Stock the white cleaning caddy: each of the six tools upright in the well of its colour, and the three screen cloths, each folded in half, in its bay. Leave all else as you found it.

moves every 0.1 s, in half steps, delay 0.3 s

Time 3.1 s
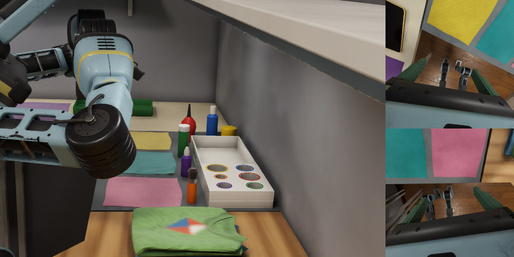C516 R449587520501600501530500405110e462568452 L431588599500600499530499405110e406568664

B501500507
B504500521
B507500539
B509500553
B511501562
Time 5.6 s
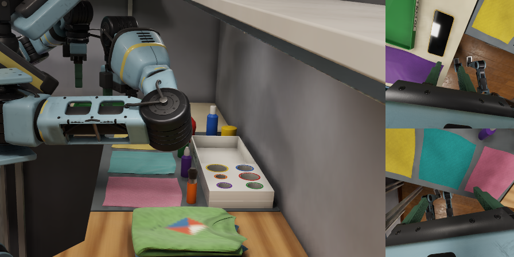C516 R456587553501600501555500417110e487568492 L415584638500600499517499401041e365565684

L494488535501532502500
L496492527502524499500
L497494518502516499500
L499498509
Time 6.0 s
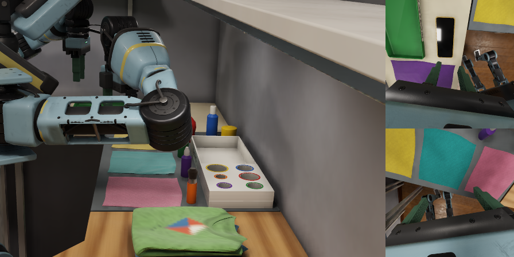C516 R456587553501600501555500417110e487568492 L413581646500600499490499401041e358563686

hold
L500500500500500500500
hold
R499500503501500502460
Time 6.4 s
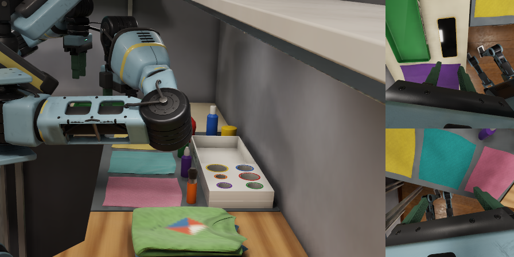C516 R456587553501600501555500417110e487568492 L413580649500600500480500402041e355561687

R489500512502504508460e499490498
R476502524507510515460e499484496
R463502541510520526473e498482501
R454500559511528536500e501492510
R451496576514538546500e502506520
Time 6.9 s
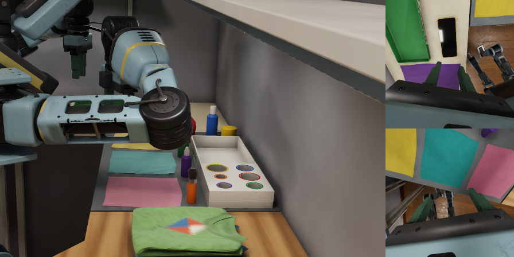C516 R455587554497600502553503415082e487567492 L413580649500600500480500402041e355561687

R449494592514546552500e504526532
R455490598513550555500e505544536
R464486599509552554500e503542537
R477484600507552555500e501536529
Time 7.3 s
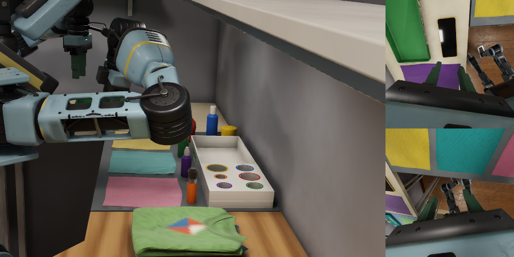C516 R445587568472595515529523407062e488565494 L413580649500600500480500402041e355561687

R487480598505552555500
R495478598502554554500
R504474597502554554500
R513472594503552556500
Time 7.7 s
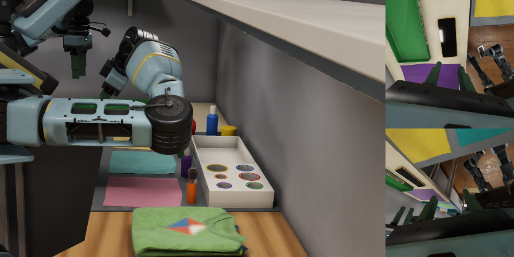C516 R438583589447576536482531407062e488573502 L413580649500600500480500402041e355561687

R520468590502550558500
R527464586500548559500
R534462581500548559500
R541460575500546561500e498510513
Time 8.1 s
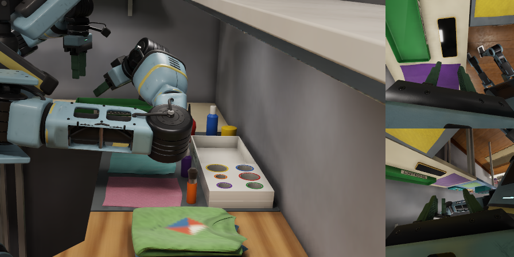C516 R440578609438552559439515422062e488579507 L413580649500600500480500402041e355561687

R546456572501544563500
R550454566501542563500
R555452560502540565500
R559452553502538565500
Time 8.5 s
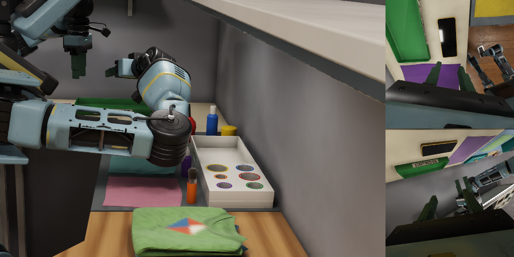C516 R447569626444526579417482447062e487583511 L413580649500600500480500402041e355561687

R563452547502536566500
R565454540505534568500e504440501
R566456536505534568500
R572460528505534568500
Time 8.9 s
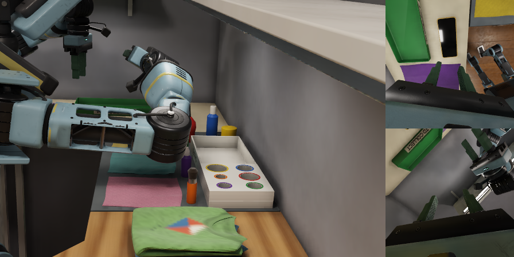C516 R459559638462503592423443470062e487582514 L413580649500600500480500402041e355561687

R572462521505530568500
R573470519505530568500
R572476515505530568500
R566484511507530569500e483444518
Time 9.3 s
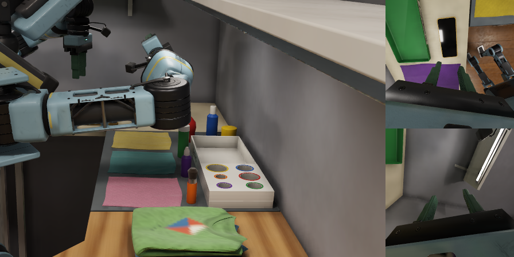C516 R473550645487486598455413482062e487565515 L413580649500600500480500402041e355561687

R563492507507528569500
R558498503505526570500
R552506500505526570500
R546512498505528568500e485468517
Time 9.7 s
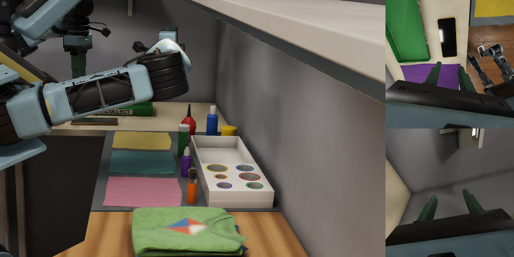C516 R487545648516482597500402482062e484551518 L413580649500600500480500402041e355561687

R540522494503528568500e484468516
R532528490503528568500e485472513
R525536488501528569500
R514542485498530568500
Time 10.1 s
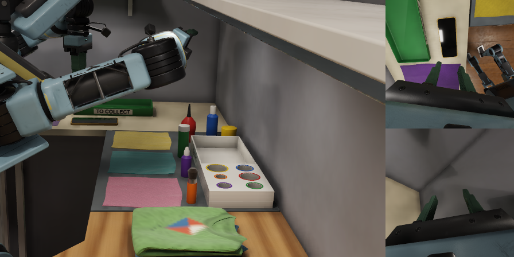C516 R497547648538491592540412475062e481545521 L413580649500600500480500402041e355561687

R505548482498530568500e499506515
R495554477496532568500e500512515
R487558471492534568500
R470558465487534565500
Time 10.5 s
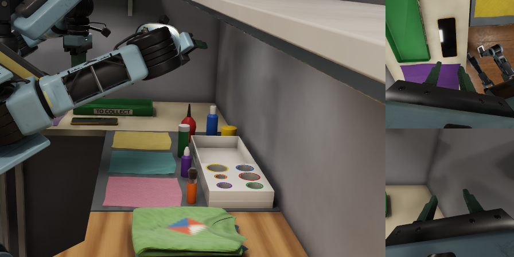C516 R503555645556518581574446460062e479541524 L413580649500600500480500402041e355561687

R460558460484536564500
R453558452481538560500
R450556447478540557500e491494518
R450546447477536547500e490490516
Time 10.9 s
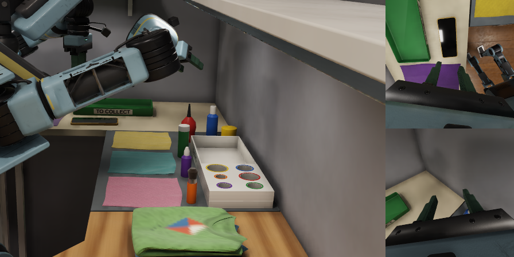C516 R499567638557551564580482443062e478542527 L413580649500600500480500402041e355561687

R458534453478530536500e492492513
R472524465483522524500
R485514480490514514500
R494506489
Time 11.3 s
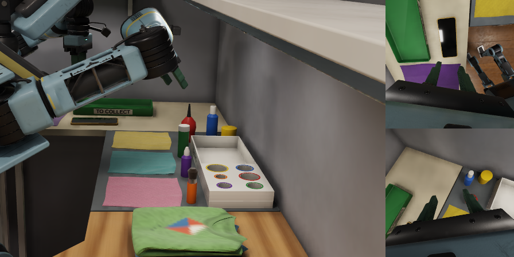C516 R488578628546579540565500424062e477541530 L413580649500600500480500402041e355561687

R499502496498502501500
hold
hold
R520502502
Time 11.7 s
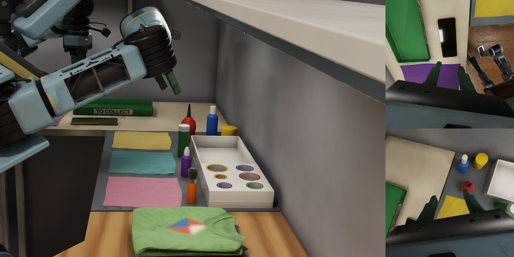C516 R485580624542586531558501419062e476541531 L413580649500600500480500402041e355561687

R541506504
R565510507
R580512508
R591514509e505520509
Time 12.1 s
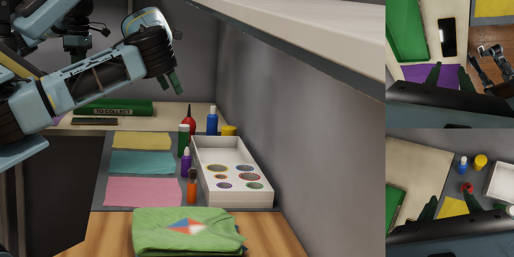C516 R487580624542586530558500419062e476541532 L413580649500600500480500402041e355561687

R593514508e502518512
R580512508
R563514507
R539516504
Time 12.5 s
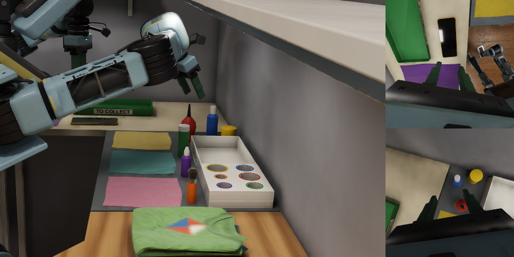C516 R506583626542586530558500419062e477545533 L413580649500600500480500402041e355561687

R520520502
R506514500
R502506499500500500500
hold
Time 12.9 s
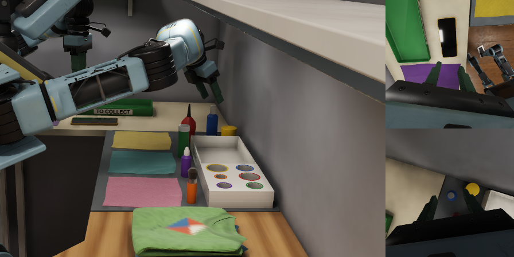C516 R517586627542586530558500419062e477550536 L413580649500600500480500402041e355561687

R500500500
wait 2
R501520504
R502542508
R502562506
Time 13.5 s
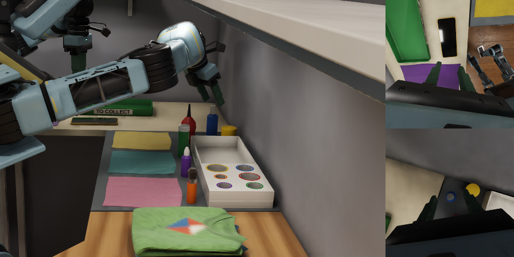C516 R518588627542586530558500419062e478551536 L413580649500600500480500402041e355561687

R501566502e508524498
R500556500
R500538500
R500518500
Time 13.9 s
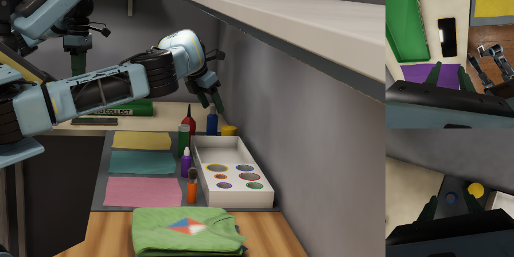C516 R518594628542586530558500419062e479555536 L413580649500600500480500402041e355561687

hold
hold
R500500500500500500460
R500500500500500500460
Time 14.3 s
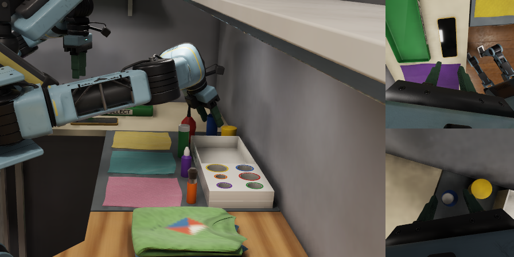C516 R518605628542586530558500419062e480558536 L413580649500600500480500402041e355561687

R500500500500500500460
R500500500500500500460
hold
hold
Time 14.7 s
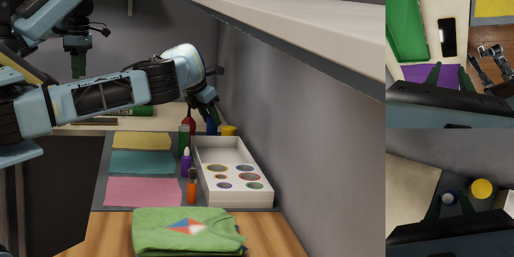C516 R518605628542586530558500419034e480558536 L413580649500600500480500402041e355561687

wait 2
R494482489
R489462472500502500500
R490450442500506500500
R492452416500508500500
R500456399500510500500e517464407
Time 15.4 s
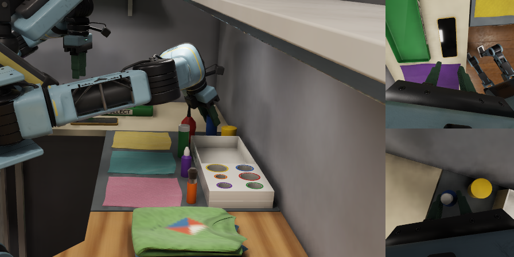C516 R518604627542586530558500419033e480557535 L413580649500600500480500402041e355561687

R505460391498512501500
R509468388498514501500
R511474388499514503500
R514480386499512503500
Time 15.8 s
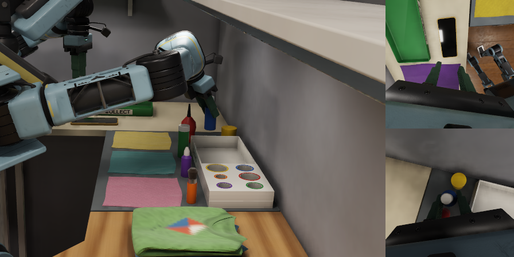C516 R516593611544585528554500416033e483551519 L413580649500600500480500402041e355561687

R519484387498512501500e495498403
R523490388500514500500e489500407
R527494387500514500500e490522409
R530502388498512501500e489538413
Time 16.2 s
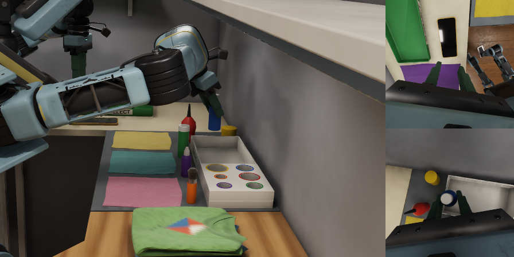C516 R518587587546586524546500411033e485549498 L413580649500600500480500402041e355561687

R532506389498512501500e482530417
R535508392498512501500
R534510397500512500500
R529514413500510500500
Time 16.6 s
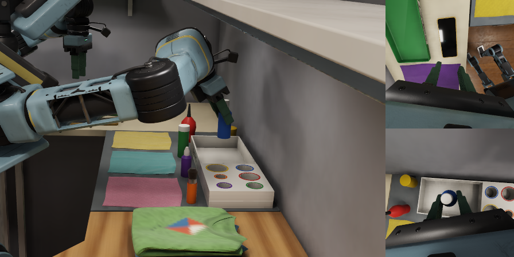C516 R524586563548585519537500407033e482553479 L413580649500600500480500402041e355561687

R523516434500508500500
R516520457
R511522474
R504514486498502501500
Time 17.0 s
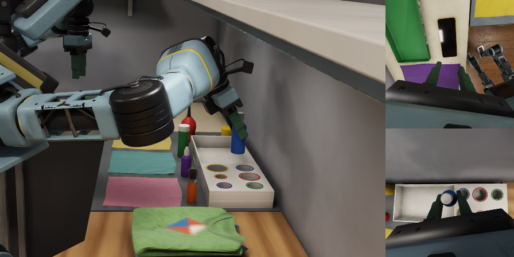C516 R531589542550586515529500404033e477558463 L413580649500600500480500402041e355561687

R501504496
hold
hold
hold
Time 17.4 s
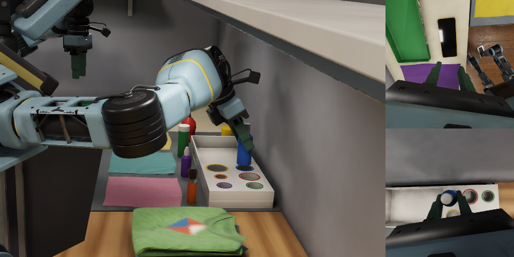C516 R533592535550586513527499404033e475561459 L413580649500600500480500402041e355561687

R502500499
R503504501
R503508501
R502510499
R499510498
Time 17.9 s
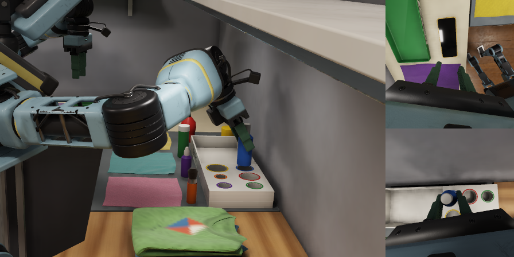C516 R533593535550586513527499404033e475561459 L413580649500600500480500402041e355561687

R499512498
R500512500
R500512500
R500510500
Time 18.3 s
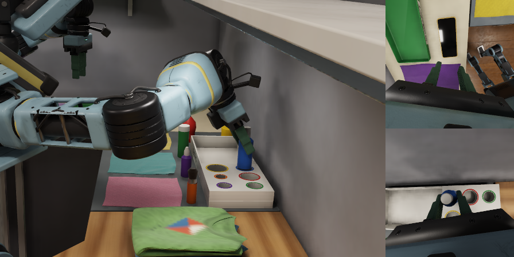C516 R533595535550586513527499404033e475562459 L413580649500600500480500402041e355561687

R500510500
R498512501
R498512501
R500512500e497496497
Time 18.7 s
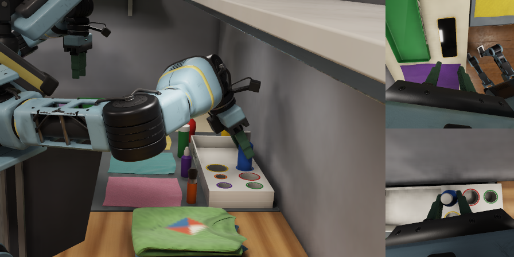C516 R534597535550586513527499404033e475563459 L413580649500600500480500402041e355561687

R500510500500500500500
hold
hold
hold
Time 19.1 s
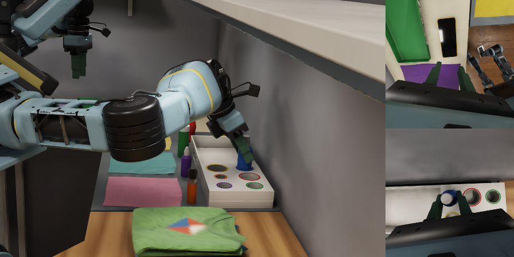C516 R534600535550586513527499404033e475563458 L413580649500600500480500402041e355561687

R500500500500500500512
hold
hold
hold
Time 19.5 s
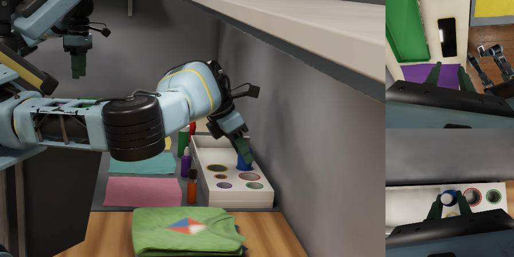C516 R534600535550586513527499404033e475563458 L413580649500600500480500402041e355560687

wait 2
R489480497
R474460498500500500529
R460440506502498499500
R450434522502496499500
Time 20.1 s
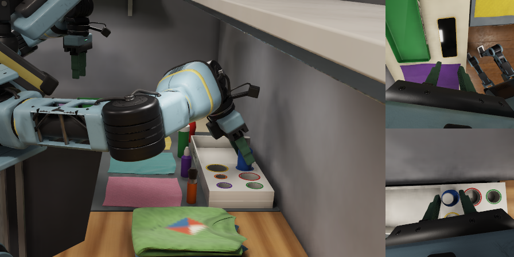C516 R533600535550586513527499404045e475563458 L413580649500600500480500402041e355560687

R446436547501492497500
R445446570501488497500
R447458586501488497500
R450466595501488497500
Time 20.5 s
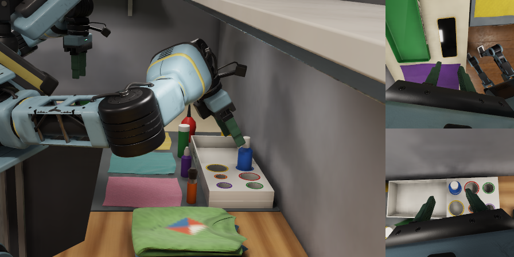C516 R524587538550585515529500404074e474560458 L413580649500600500480500402041e355560687

R455476602501486496500
R460484607503486495500
R467494609503486497500
R472500612503488497500e516482589
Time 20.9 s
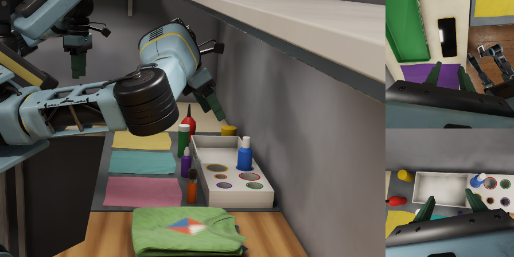C516 R513578556551584520538500407074e479554469 L413580649500600500480500402041e355560687

R475508613503488495500e511484593
R477512612503488495500e506490592
R481514611503486497500e502496592
R482514609503486497500e498500587
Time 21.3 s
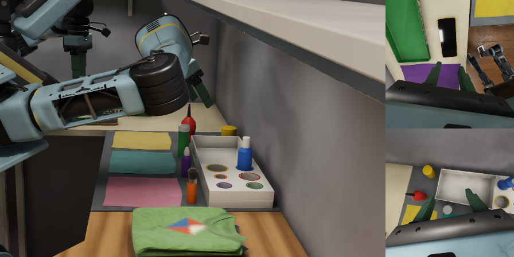C516 R506577580551582527546500411074e484550488 L413580649500600500480500402041e355560687

R483516598503488495500e495506583
R485518585503490495500e493506569
R490520562
R495516537502496499500
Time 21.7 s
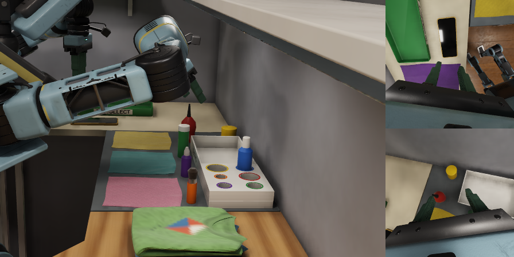C516 R502580604550580533555500416074e484548508 L413580649500600500480500402041e355561687

R497512516
R499504504
hold
hold
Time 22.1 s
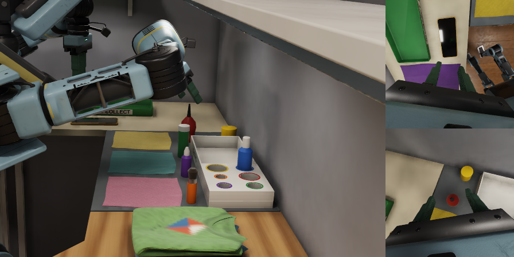C516 R500584615550579535558500418074e483550520 L413580649500600500480500402041e355561687

hold
R500518500
R500538500
R500558500
R500568500
R500570500e506530500
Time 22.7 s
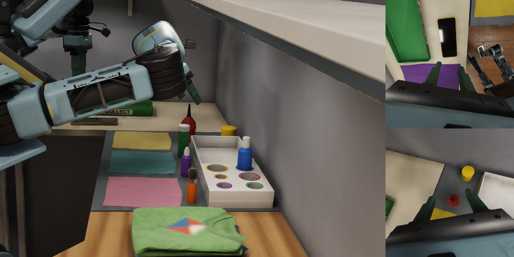C516 R500586616550579536558500419074e483551520 L413580649500600500480500402041e355561687

R500562500e504524501
R500546500e504520499
R499532498e503516501
R500516500
